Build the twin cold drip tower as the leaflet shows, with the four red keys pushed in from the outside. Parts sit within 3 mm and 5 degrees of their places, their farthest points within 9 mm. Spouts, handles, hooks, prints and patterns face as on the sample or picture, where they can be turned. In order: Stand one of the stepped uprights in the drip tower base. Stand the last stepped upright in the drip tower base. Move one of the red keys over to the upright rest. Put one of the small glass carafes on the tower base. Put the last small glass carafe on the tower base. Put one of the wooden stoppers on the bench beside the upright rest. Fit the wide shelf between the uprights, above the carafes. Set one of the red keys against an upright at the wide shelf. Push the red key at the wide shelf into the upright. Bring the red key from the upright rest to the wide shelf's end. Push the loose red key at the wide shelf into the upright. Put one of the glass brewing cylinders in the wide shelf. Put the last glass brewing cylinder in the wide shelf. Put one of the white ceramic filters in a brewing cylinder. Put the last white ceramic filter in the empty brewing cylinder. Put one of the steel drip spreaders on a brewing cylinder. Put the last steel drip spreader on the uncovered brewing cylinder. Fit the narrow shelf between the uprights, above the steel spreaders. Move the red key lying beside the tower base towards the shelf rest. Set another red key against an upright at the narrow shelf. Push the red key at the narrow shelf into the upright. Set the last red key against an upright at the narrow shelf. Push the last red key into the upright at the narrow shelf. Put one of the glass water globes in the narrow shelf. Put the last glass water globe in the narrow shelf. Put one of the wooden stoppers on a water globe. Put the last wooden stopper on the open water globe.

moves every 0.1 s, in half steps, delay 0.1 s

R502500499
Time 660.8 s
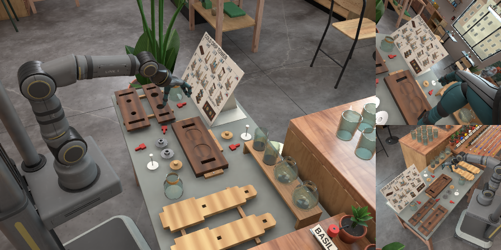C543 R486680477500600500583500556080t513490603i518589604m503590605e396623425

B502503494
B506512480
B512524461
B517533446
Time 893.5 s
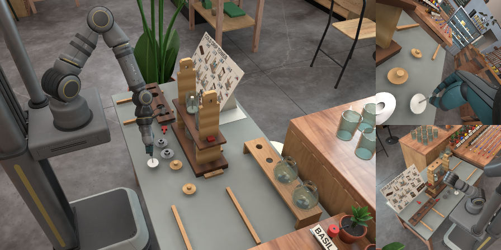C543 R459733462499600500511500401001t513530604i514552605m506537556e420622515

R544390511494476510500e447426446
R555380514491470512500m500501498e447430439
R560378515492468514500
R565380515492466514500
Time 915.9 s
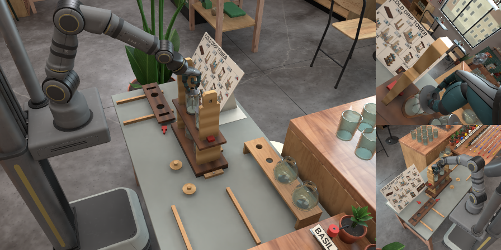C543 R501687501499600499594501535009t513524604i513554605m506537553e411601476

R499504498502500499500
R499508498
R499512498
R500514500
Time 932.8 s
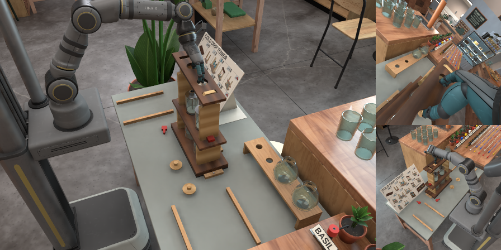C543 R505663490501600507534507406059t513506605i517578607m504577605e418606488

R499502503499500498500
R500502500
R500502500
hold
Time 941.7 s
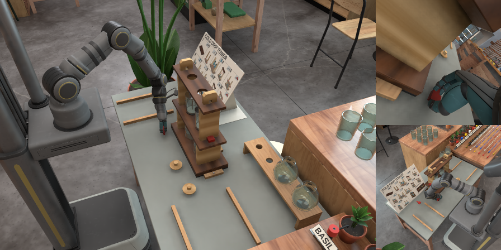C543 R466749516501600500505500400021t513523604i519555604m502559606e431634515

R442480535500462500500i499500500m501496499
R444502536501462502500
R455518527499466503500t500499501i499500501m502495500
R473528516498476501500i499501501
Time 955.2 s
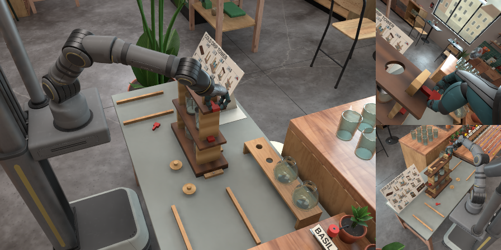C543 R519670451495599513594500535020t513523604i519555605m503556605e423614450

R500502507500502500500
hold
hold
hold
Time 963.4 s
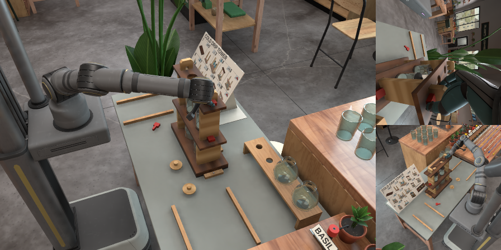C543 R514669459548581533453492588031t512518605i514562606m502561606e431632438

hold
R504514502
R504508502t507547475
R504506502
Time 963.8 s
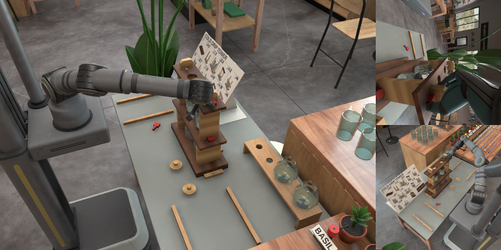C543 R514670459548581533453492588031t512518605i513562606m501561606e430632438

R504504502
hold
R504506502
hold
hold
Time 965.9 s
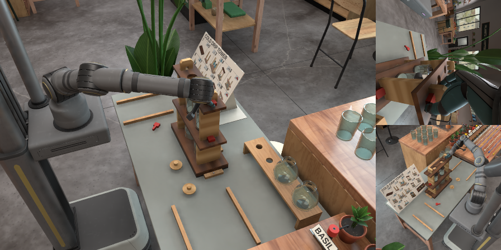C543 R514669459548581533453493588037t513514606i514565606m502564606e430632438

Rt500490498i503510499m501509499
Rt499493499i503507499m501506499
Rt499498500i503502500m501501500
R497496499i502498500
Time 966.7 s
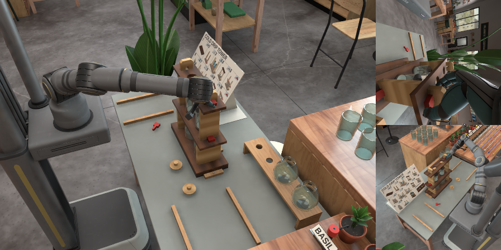C543 R513667458548582533453492588051t513508604i518571605m503571606e430631438

R442444493501518506500t501512499i500492500m500496499
R437464503500530512500t500503500i500497500m500497499
R434492518500536519500t500511499i500492500m500495499
R439518530496540524500t499497500i500501500m500499500
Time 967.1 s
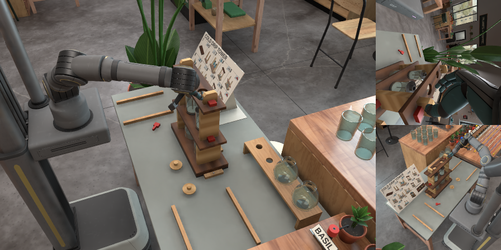C543 R502659457548584526467490594040t513514604i518566605m503567605e415618437

R446534535493540527500i500501500
R454540537490538529500t500495501
R460542538487534529500
R463542536485534530500
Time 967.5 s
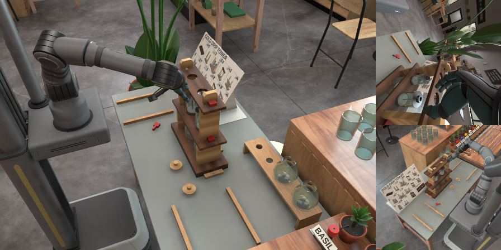C543 R494665462539591514488490599042t512512604i518567605m503567605e407610442

R468542536484532528500
R472542535482534529500
R474542534480532528500
R474542534479532527500
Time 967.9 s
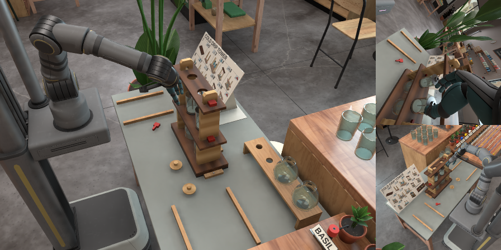C543 R487673468522597496511502599043t513511605i518567605m503567605e403603453

R475542536478532525500
R475542536477534523500
R476544538475534520500
R476544538474534518500
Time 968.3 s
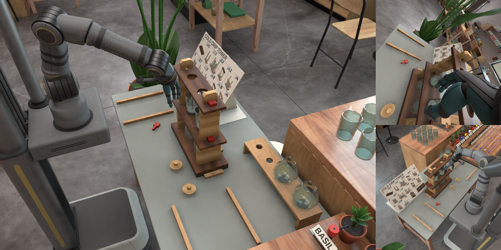C543 R483680473507598482527516595043t513511605i518567605m503567605e403601459

R478546537473536516500
R478546537473536514500
R478546537473538509500
R476546538473538505500
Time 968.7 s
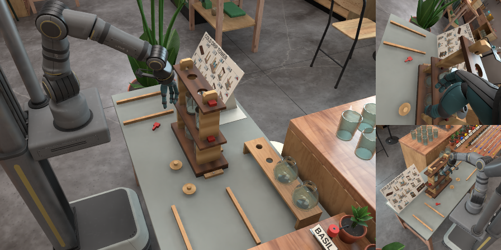C543 R478688479493594466544533584043t513511605i518567605m503567605e403599466

R477546539475540501500
R479546538476540498500
R479546538478542494500
R479546536480544491500
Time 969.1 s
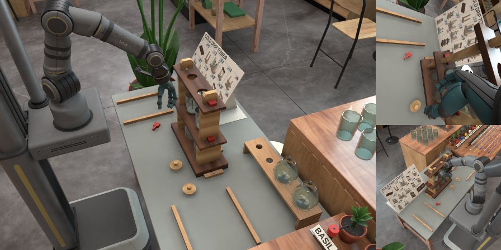C543 R474696485483588455561546565043t513511605i518567605m503567605e404599470

R479544536483544487500
R481544535485544486500
R481542535486542485500
R483540534490544483500
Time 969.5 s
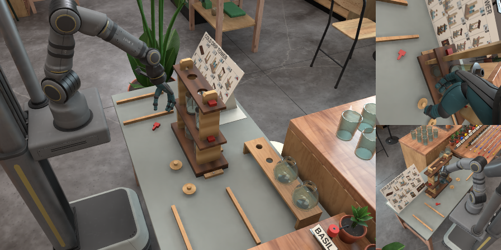C543 R469704492476584451579546540043t513511605i518567605m503567605e409600476

R483540534490544480500
R483538534494544478500
R483538534494544478500
R483538531497544479500
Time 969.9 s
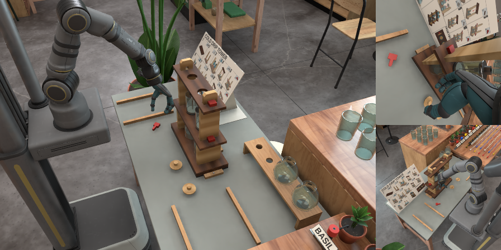C543 R466711498474584453591537516043t513511605i518567605m503567605e413602481

R483538531498542478500
R483538531501542478500
R485536533503542477500
R486536534504544476500e531526533
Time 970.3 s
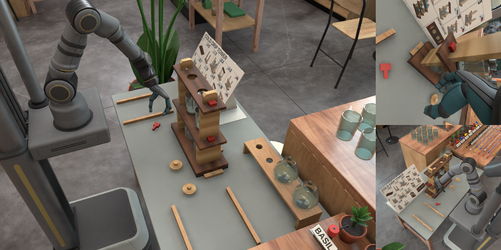C543 R463718503473587459596526492043t513511605i518567605m503567605e419606487

R486536534504542476500
R484540540507542477500
R483546545509540476500
R481558558512534474500
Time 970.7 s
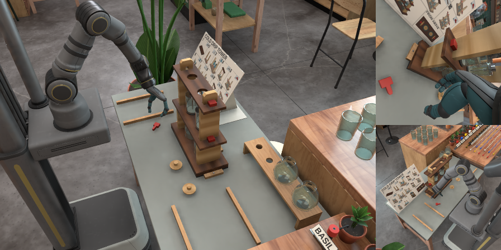C543 R461723509476591467595514471043t513511605i518567605m503567605e423610492

R480570572513526471500
R484580575512518474500
R489586560509510480500
R497578537
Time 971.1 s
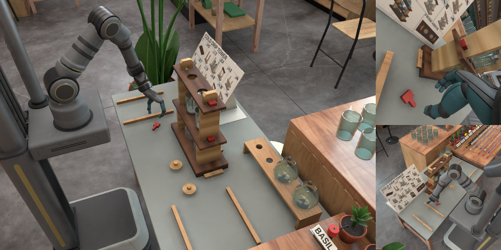C543 R458736521487596476591502458043t513511605i518567605m503567605e428619503

R500560516
R500536504
R500516500
hold
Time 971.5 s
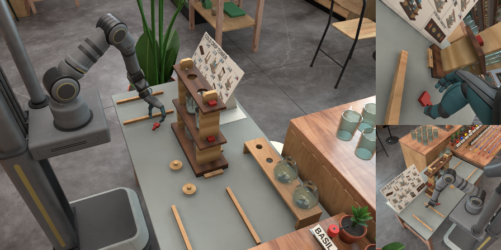C543 R458746525489597478590500457043t513511605i518567605m503567605e431628511

hold
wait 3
R502498496
hold
hold
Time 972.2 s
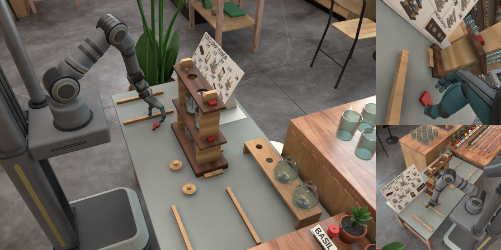C543 R458746525489597478590500457043t513511605i518567605m503567605e431629511

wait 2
R501508497500502500500
R502516496
R501528495e513524506
R502532496500502500500e514528508
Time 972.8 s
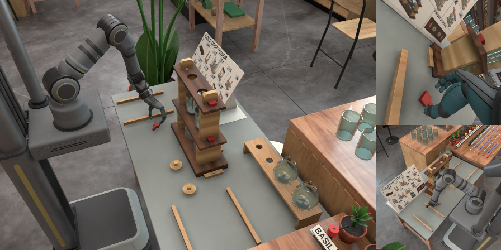C543 R458747524489597478590500456043t513511605i518567605m503567605e432631511

R501532497e513528506
R501526497
R499516498
hold
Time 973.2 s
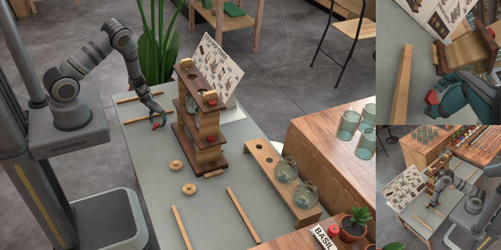C543 R458752524489597478590500455043t513511605i518567605m503567605e433634512

hold
Rt500504499i500497500m500498500
Rt500509499i500492500m500492500
Rt500513500i500488500m500489500
Rt500511500i500488500m500489500
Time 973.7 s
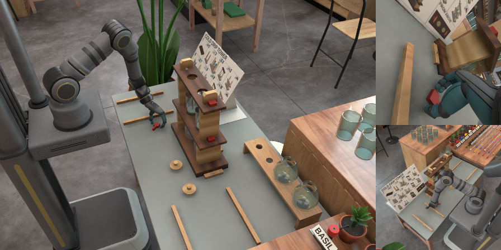C543 R458753524489597478590500456033t513517604i518562605m503562605e433635512

Rt500501500i500499500m501500500
Rt501507498i500495498m500499499
Rt502517494i500490496m500496498
Rt502522492i499486495m500493497
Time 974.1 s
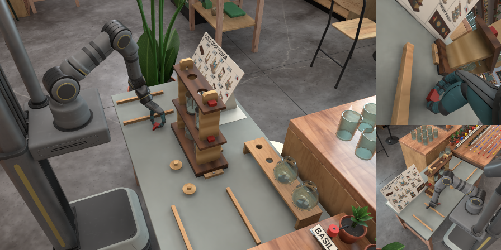C543 R458753524489597478590500456024t513521604i518557605m504558605e433635512

R502500499
Rt502520493i499485495m501492497
R502498499m501492498
R500490500
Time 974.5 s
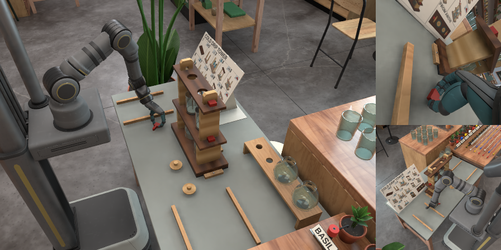C543 R458753524489597478590500456020t513524604i517557605m503557604e433635512

R500478500
R499456503
R500434507500498500500
R499410517498492501500
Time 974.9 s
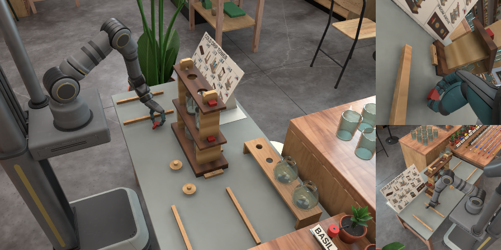C543 R458750524489597478590500456020t513523604i517556605m504557605e433632512

R499394529498486504500
R499382538496482505500
R501380544494478506500
R505378544492476507500
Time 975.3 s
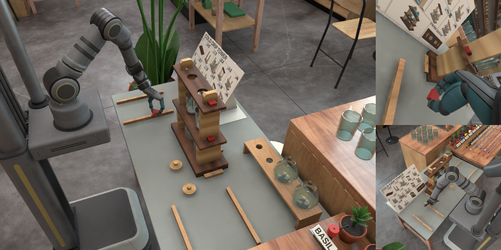C543 R458731529489597476593501463020t513523604i517556605m504557605e425618505

R511378542493474509500e461446458
R517376536495472508500e462450455
R523376531497470507500e461454454
R529376525500468504500
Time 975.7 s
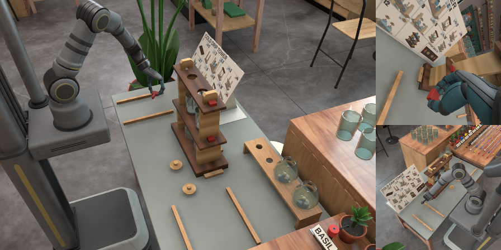C543 R459712536489595472597504476020t513523604i517556605m504557605e419611500

R533376520502466503500
R541378510503464501500
R548380502503462498500
R556384492505462497500
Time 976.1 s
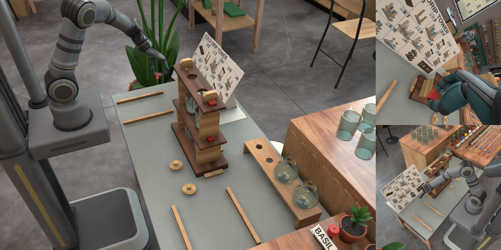C543 R466689540494595470600506498020t513523604i517556605m504557605e409602490

R562388484507462496500
R571398471509462495500
R580408462508464493500
R584430450506468494500
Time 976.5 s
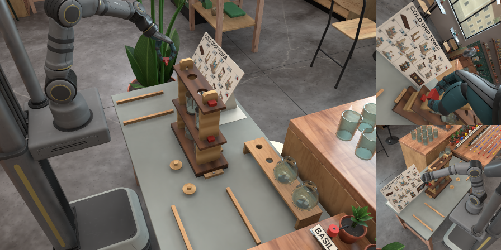C543 R475672538501596474598503518020t513523604i517556605m504557605e402599485

R580456447502474496500
R562494456502482499500
R541526471
R520538486
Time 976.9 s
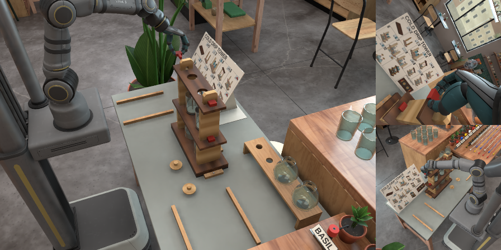C543 R488663530508597477594500534020t513523604i517556605m504557605e401598482

R507536496
hold
R500510500
hold
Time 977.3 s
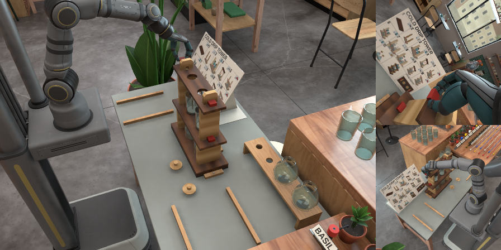C543 R491669528508597477594501535020t513523604i517556605m504557605e404599482

hold
hold
R501500497502500499500
R503502493t501520493i500486496m500492497
R503504489502498499500
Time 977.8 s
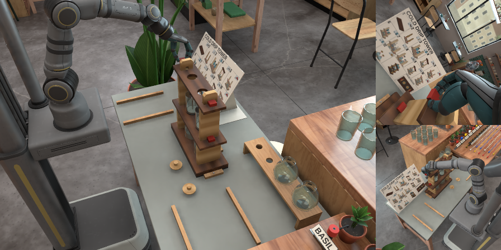C543 R491669528508597478594500535020t513523604i517556605m504557605e403599482

R504504488
R504502491
R505500492
R503500493
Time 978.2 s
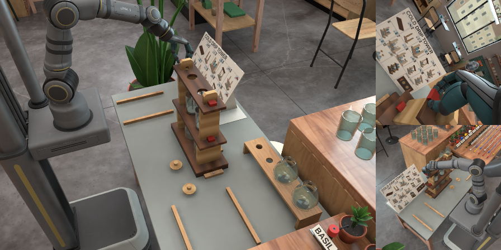C543 R491670527509597478593500536020t513523604i518556605m504557605e403599481

hold
hold
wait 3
R502500499500502500500
R502500499502504499500
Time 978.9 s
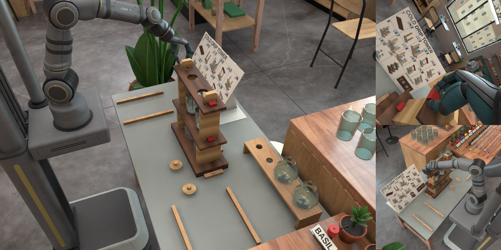C543 R491670526509597478593500536020t513523604i518556605m504557605e403599481

R502500496
R503500493
hold
hold
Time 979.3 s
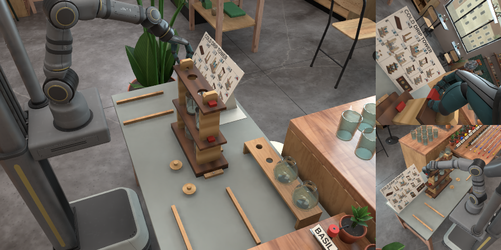C543 R491670526509597479594499534020t513523604i518556605m504557605e403599481

hold
hold
Rt501511497i499493498m500496498
Rt501500500i500499500m500499500
Rt500499500i500501500m500501500
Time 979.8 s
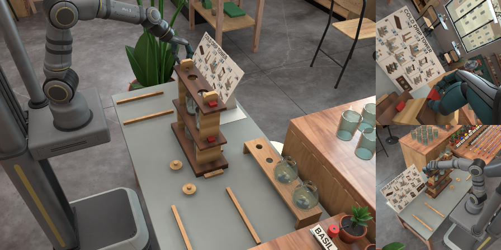C543 R492670525509597479594499534022t513522604i518557605m504557605e403599481

Rt500499500i500502500m500502500
Rt500499500i500502500m500503500
Rt500498500i500503500m500503500
Rt500493500i500506500m500505500
Rt500494500i500504500
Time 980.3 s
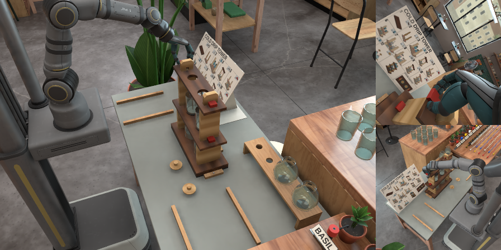C543 R492670525509597479594499534030t513519604i518561605m504561605e403599481

Ri500503500
hold
R500494500
R499486503
R499476505500504500500t500494500i499506500m500506500
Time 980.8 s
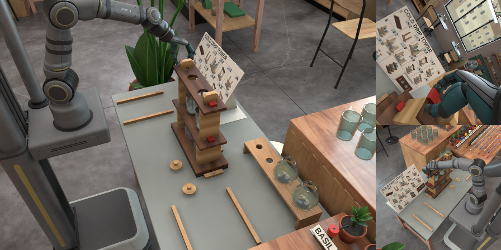C543 R492670525509597479594499534036t513515604i518564605m504564605e403599481

R498468508503512498500t500489500i499511500m500511500
R496468509506522494500t500484500i500516500m500516500
R497472507508532490500t500482500i500517500m500517500
R499476503510540489500t500486499i500513499m500514500
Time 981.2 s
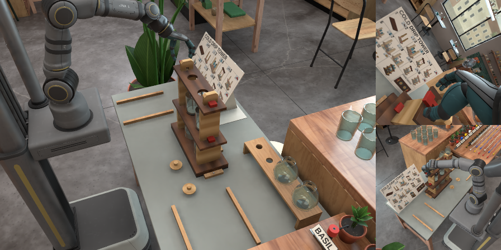C543 R491665527509598480596496527062t513502604i518577606m504577605e401598482

R500480500509544488500t500492499i500507499m500508500
R501482497507544489500
R501484497507544489500
R500484496509544488500
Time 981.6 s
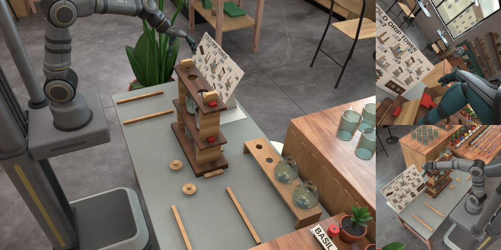C543 R491662527511598482599490504080t513491604i518588605m504587605e401598483

R500484496508544486500
R499486494508542486500
R500486493510542485500
R499488491512542486500
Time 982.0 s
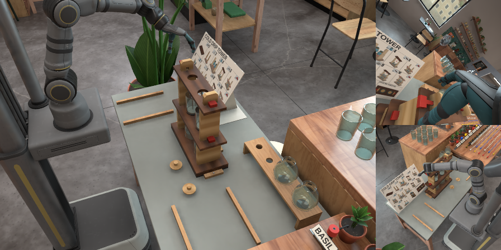C543 R490659527514598484596483478080t513491604i518588605m504588605e403599485

R498488489512542486500
R498488489515542486500
R498488489515540486500
R498492489517540485500
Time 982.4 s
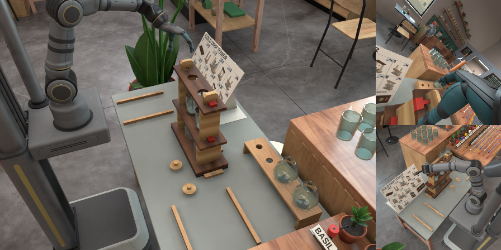C543 R490657525519597487586477454080t513491604i518588605m504588605e404600486

R497492488518540487500
R499494487520540486500
R498494485521540488500
R498496485521540488500
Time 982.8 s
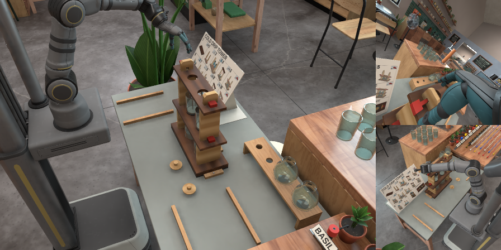C543 R490656524524597492570477433080t513491604i518588605m504588605e405600487

R495498484521540488500
R495502484521538488500
R495506484521536488500
R497510483518532491500
